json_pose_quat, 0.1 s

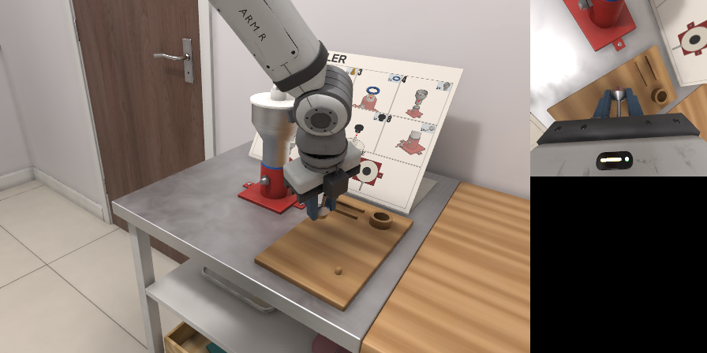R 694 105 912, 22 32 -92, 94 19 29, 26. Camera 455 -395 1241, 24 86 -45, 97 -25 3
{"arm": {"position": [0.694, 0.105, 0.912], "rotation": [0.014, -0.604, -0.773, -0.196], "gripper": 0.026}}

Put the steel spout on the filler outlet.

{"arm": {"position": [0.675, 0.117, 0.912], "rotation": [0.044, -0.636, -0.727, -0.254], "gripper": 0.000}}
